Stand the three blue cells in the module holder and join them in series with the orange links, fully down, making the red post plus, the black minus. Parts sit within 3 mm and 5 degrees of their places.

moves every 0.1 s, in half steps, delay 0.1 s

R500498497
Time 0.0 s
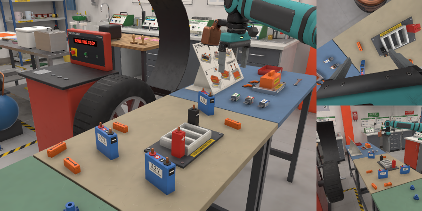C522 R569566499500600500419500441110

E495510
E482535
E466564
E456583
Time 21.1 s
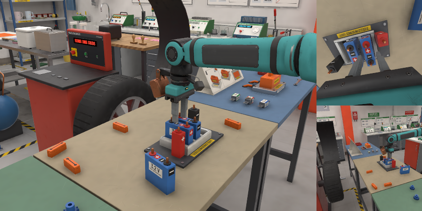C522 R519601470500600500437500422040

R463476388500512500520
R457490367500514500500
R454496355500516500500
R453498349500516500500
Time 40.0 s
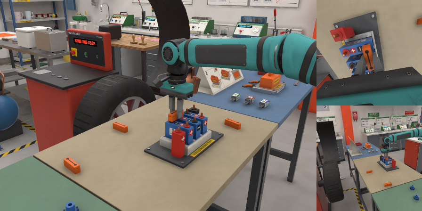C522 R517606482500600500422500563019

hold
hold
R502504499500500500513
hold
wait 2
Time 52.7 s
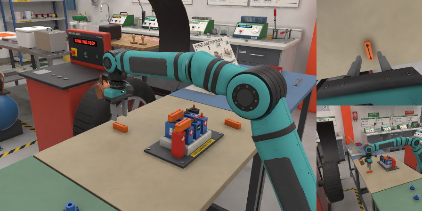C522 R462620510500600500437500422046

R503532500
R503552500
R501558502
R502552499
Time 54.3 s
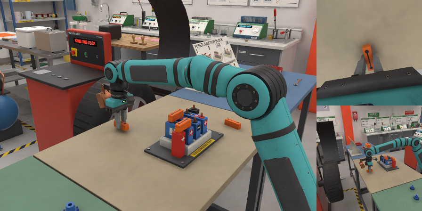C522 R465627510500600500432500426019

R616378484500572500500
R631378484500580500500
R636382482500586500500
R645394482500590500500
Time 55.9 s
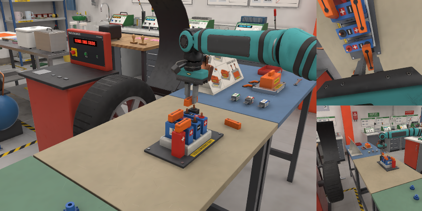C522 R533600502500600500421500562019

hold
hold
R500498497
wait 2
R500506497
R500512497
R500520497
R500520497
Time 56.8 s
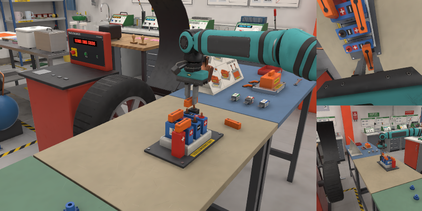C522 R533601501500600500421500562019

R502522499
R502522499
R500522497
R500518497
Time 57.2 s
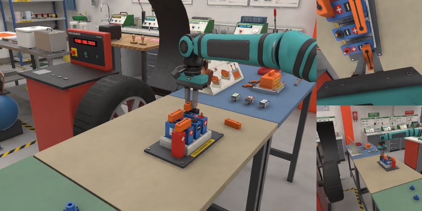C522 R533605501500600500421500562019

hold
R500504497
hold
hold
R500504497500500500513
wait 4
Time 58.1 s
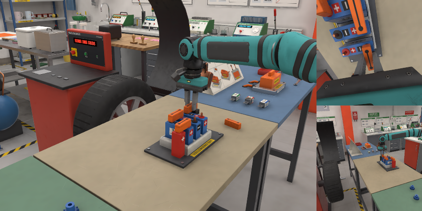C522 R533606501500600500421500562019

hold
R502492499
R502478499
R504458499500498500500
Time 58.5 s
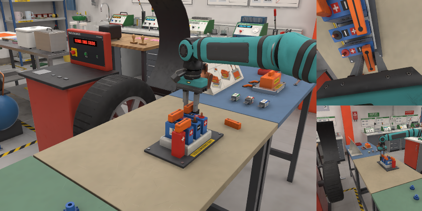C522 R533607501500600500421500562032

R508436501500494500500
R525428506500480500500
R548440514500462500500
R575460525500440500500
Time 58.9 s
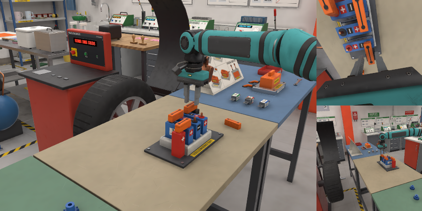C522 R535598502500600500418500557032

R597480533500420500500
R613500538500408500514
R620520540500402500500
R621548541502400500500
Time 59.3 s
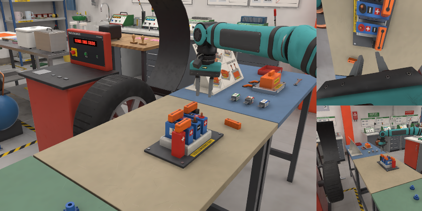C522 R550595508500600500401500516046

R620578541502398500500
R614598538502402500500
R607608535500410498500
R589596529501426498500
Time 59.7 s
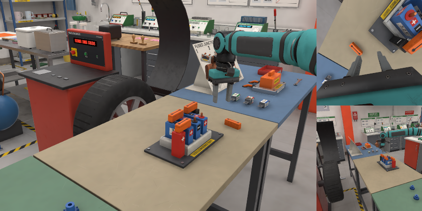C522 R569608515499600500408499461046

R566572520501446498500
R540542512500466500500
R520518503
hold
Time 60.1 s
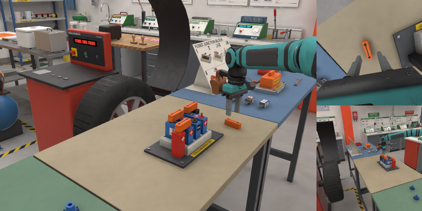C522 R580619518500600500423499436046

hold
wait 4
R497496497
hold
hold
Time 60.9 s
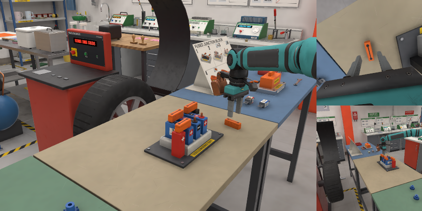C522 R581620518500600499425499434046

hold
R500514497
R500532497
R500552497
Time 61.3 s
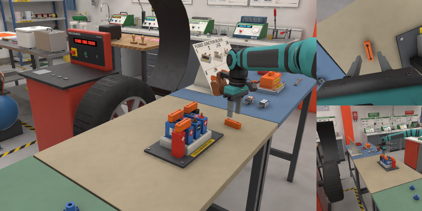C522 R580622518500600499425499434046

R498558499
R500552497
R500538497
R500522497
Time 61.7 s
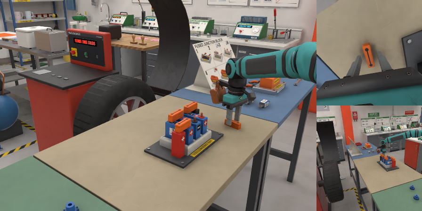C522 R580631518500600499425499434046

R500510497503500500460
R498502499503500500460
R500498497500500500460
R500498497500500500500
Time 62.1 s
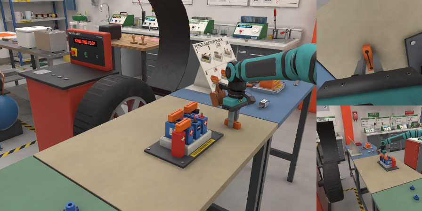C522 R580632518500600500425500434019

R500496497
R497484495500502500500
R492466491500508500500
R474432475500524500500
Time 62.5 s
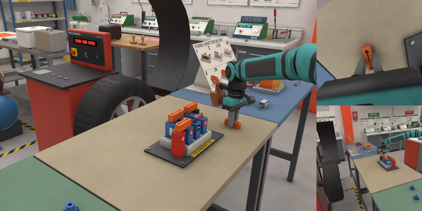C522 R580631518500600500424500435019

R454402458500542500500
R430380437500564500500
R413372425500578500500
R402374414500590500500
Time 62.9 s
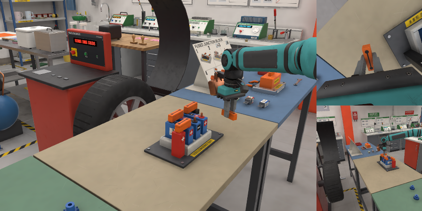C522 R570614510500600500408500461019

R396380408500596500500
R390404403500602500500
R388432400500604502500
R391466405500600502500
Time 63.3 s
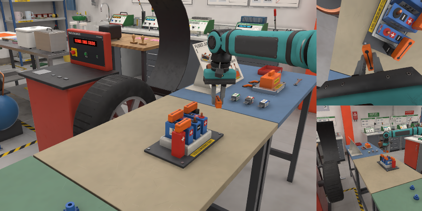C522 R553597495500600501401500516019

R401492413498592502500
R424514432498572501500
R447524452498550501500
R472522473498528501500
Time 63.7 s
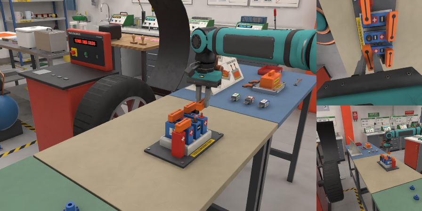C522 R539598483500600500418500557019

R488512486
hold
hold
hold
hold
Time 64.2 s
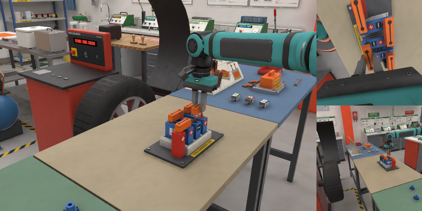C522 R538600481500600500421500561019

hold
hold
R502498499
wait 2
R503506500
R503514500
R502520499
R502522499
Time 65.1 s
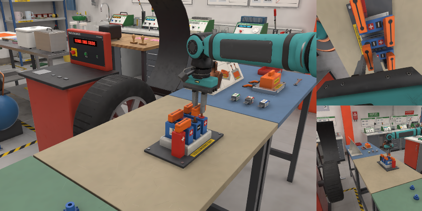C522 R538602482500600500421500561019

R500522497
R500522500
R502520499
R502518499
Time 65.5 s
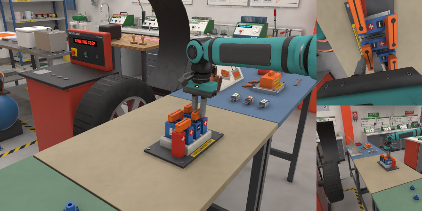C522 R538606482500600500421500561019

hold
hold
R502504499
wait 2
R502504499500500500513
hold
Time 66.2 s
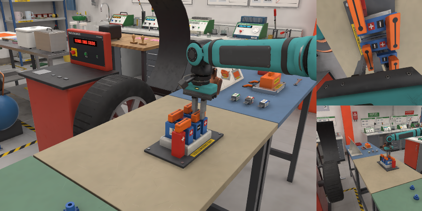C522 R538607482500600500421500561019

hold
hold
R500488497
R500476497
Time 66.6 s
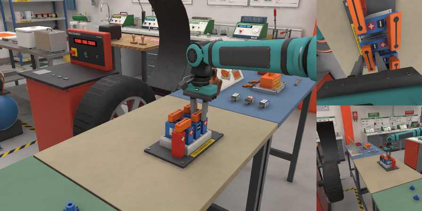C522 R538608482500600500421500561032

R499450498
R502418499
R502390499
R502376499
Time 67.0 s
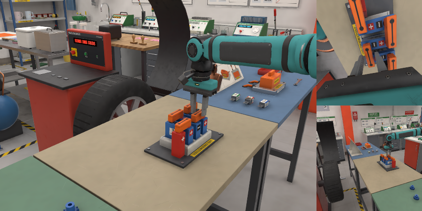C522 R538599482500600500421500561032

R502388499
R500414497
R500446497
hold
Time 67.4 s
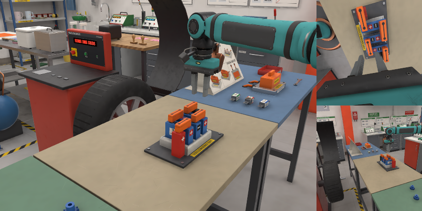C522 R538582482500600500421500562032

R502488499
hold
hold
hold
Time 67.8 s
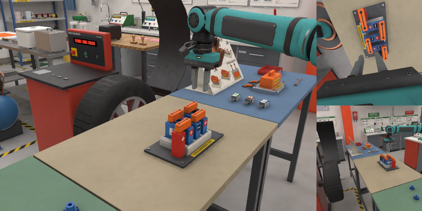C522 R538580482500600500421500561032

hold
hold
hold
hold
